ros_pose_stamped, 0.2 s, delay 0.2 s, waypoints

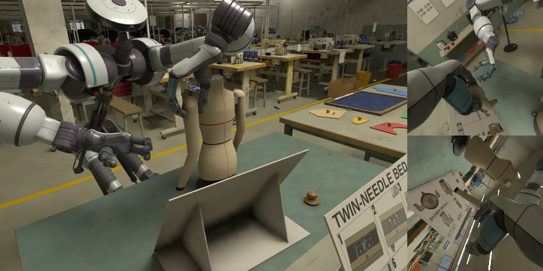R 600 -421 263, 91 -41 3, 41 91 0, 71, tips 22 12 153, 30 103 154, 6 103 154. L 709 -283 380, 1 -1 -100, 60 80 0, 33, tips 21 -30 153, 30 -85 155, 5 -82 155. Base. Camera 1141 -865 593, -52 77 -38, 84 54 -3
right_pose: {position: {x: 0.6003, y: -0.4208, z: 0.2633}, orientation: {x: 0.148, y: 0.679, z: -0.152, w: 0.703}}
right_gripper: {position: 0.0707}
right_thumb: {thumb_x: 0.0217, thumb_y: 0.0121, thumb_z: 0.1531}
right_index: {index_x: 0.0296, index_y: 0.1033, index_z: 0.1542}
right_middle: {middle_x: 0.0060, middle_y: 0.1033, middle_z: 0.1543}
left_pose: {position: {x: 0.7087, y: -0.2827, z: 0.3802}, orientation: {x: 0.316, y: 0.949, z: -0.004, w: 0.004}}
left_gripper: {position: 0.0329}
left_thumb: {thumb_x: 0.0209, thumb_y: -0.0298, thumb_z: 0.1532}
left_index: {index_x: 0.0299, index_y: -0.0846, index_z: 0.1546}
left_middle: {middle_x: 0.0052, middle_y: -0.0816, middle_z: 0.1546}
base: {forward: 0.0000, left: 0.0000, turn_left: 0.000}

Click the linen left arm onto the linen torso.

right_pose: {position: {x: 0.6006, y: -0.4210, z: 0.2640}, orientation: {x: 0.149, y: 0.682, z: -0.155, w: 0.699}}
right_gripper: {position: 0.0706}
right_thumb: {thumb_x: 0.0219, thumb_y: 0.0121, thumb_z: 0.1531}
right_index: {index_x: 0.0295, index_y: 0.1035, index_z: 0.1542}
right_middle: {middle_x: 0.0060, middle_y: 0.1035, middle_z: 0.1543}
left_pose: {position: {x: 0.6770, y: -0.2270, z: 0.3756}, orientation: {x: 0.487, y: 0.873, z: -0.002, w: -0.003}}
left_gripper: {position: 0.0185}
left_thumb: {thumb_x: 0.0247, thumb_y: -0.0637, thumb_z: 0.1426}
left_index: {index_x: 0.0292, index_y: -0.0625, index_z: 0.1480}
left_middle: {middle_x: 0.0059, middle_y: -0.0700, middle_z: 0.1504}
base: {forward: -0.0007, left: -0.0004, turn_left: 0.000}
